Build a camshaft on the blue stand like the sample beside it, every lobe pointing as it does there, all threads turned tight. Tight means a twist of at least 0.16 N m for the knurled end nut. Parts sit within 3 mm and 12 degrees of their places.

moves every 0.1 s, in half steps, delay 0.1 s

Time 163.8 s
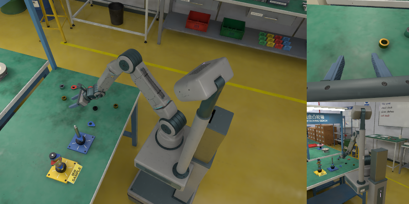C552 R382789468417555502502500600057e481685452

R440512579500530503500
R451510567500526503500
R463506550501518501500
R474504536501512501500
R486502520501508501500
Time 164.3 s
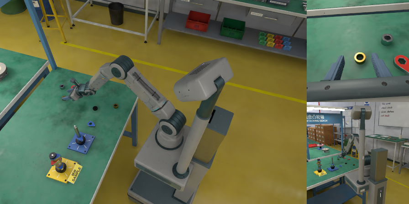C552 R369792486418553520524500597057e470696451

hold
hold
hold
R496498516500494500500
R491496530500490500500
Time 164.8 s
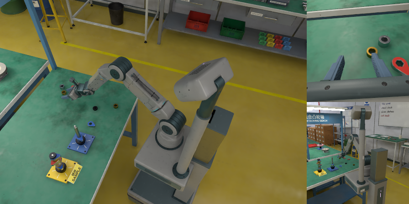C552 R368792488418553521524500597057e470697451

R488494544499486501500
R486492540499486501500
R491492535500488500500
R493492527500490500500
R496496516
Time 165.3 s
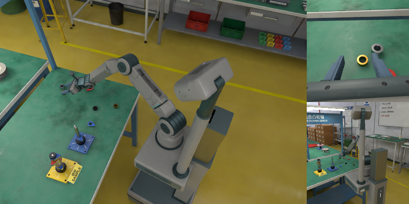C552 R365790497416553512514500599057e478704468

R499498507
hold
hold
R492516503
R480534503
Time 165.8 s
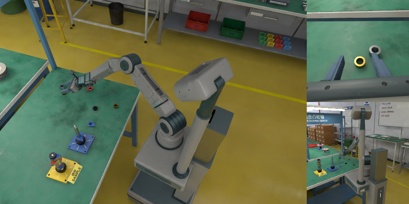C552 R365790498416553511513500599057e479705470

R473548505
R475546506e480550509
R483536506e487540507
R490526504e490528504
R494514500e494514500
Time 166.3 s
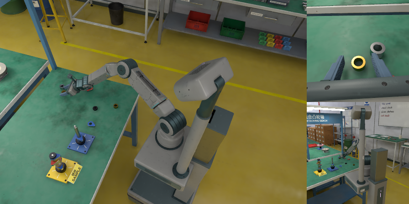C552 R359801500416553511513500599057e475717472

R499506499500500500460e496506499
R500504500500500500460e499502499
R500502500500500500460e496502499
R500502500500500500470e499500499
Re501502501
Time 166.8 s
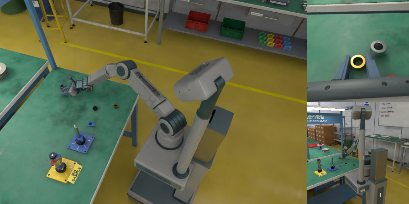C552 R359802500416553511513500599030e474718472

hold
hold
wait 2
R500480500
R503454497
R508426486500498500500
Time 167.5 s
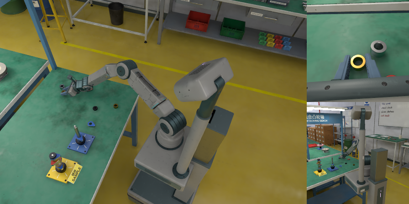C552 R359800500416553511513500599030e475715472

R519420469500494500500
R533428446500490500500
R547442426500486500500
R554452410500482500500e535420470
R559460404500482500500e536426471
